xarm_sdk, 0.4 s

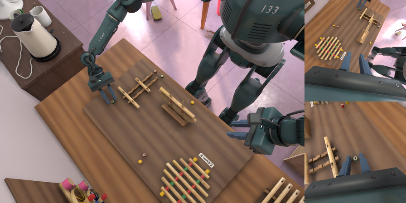R 605 -272 865, 18 67 -72, 96 -27 0, 25. L 431 214 1115, 17 -55 -81, -95 -30 0, 25. Base. Camera 679 217 1721, -21 -36 -91, -72 68 -10
right.set_servo_cartesian([604.6, -272.1, 865.3, -179.8, -44.1, 74.4])
right.set_gripper_position(196)
left.set_servo_cartesian([430.6, 213.6, 1115.2, 179.9, -35.5, -72.3])
left.set_gripper_position(194)
base.move(0.0, 0.0, 0.0)

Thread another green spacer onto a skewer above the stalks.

right.set_servo_cartesian([605.6, -269.1, 857.4, -180.5, -43.9, 75.0])
left.set_servo_cartesian([430.6, 213.6, 1115.3, 179.9, -35.5, -72.3])
base.move(-0.2, 0.0, 0.0)
